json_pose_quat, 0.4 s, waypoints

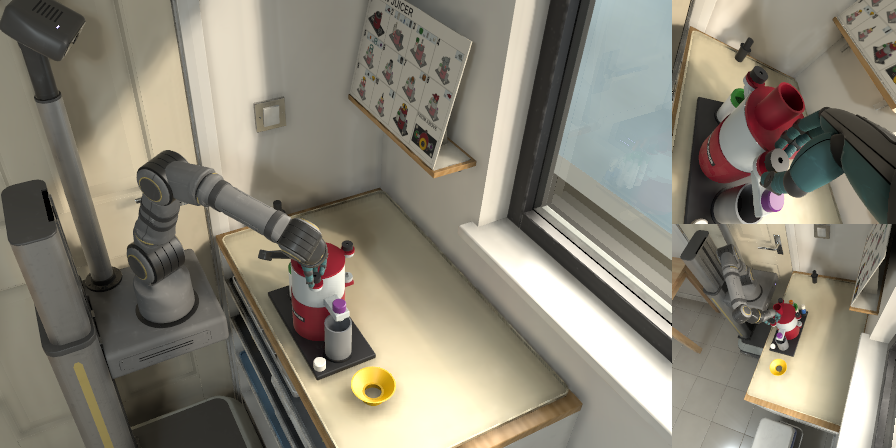R 337 -253 237, 0 0 -100, 68 73 0, 29, tips 12 19 105, 18 60 105, 3 60 105. Base. Camera -64 -1180 1177, 34 70 -62, 90 -44 0
{"arm": {"position": [0.337, -0.253, 0.237], "rotation": [0.001, -0.366, -0.931, -0.001], "gripper": 0.029, "thumb": [0.012, 0.019, 0.105], "index": [0.018, 0.060, 0.105], "middle": [0.003, 0.060, 0.105]}, "base": [0.000, 0.000, 0.000]}

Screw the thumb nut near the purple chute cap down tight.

{"arm": {"position": [0.337, -0.253, 0.238], "rotation": [0.001, -0.358, -0.934, -0.002], "gripper": 0.026, "thumb": [0.012, 0.023, 0.105], "index": [0.018, 0.058, 0.105], "middle": [0.003, 0.058, 0.105]}, "base": [0.000, 0.001, 0.000]}
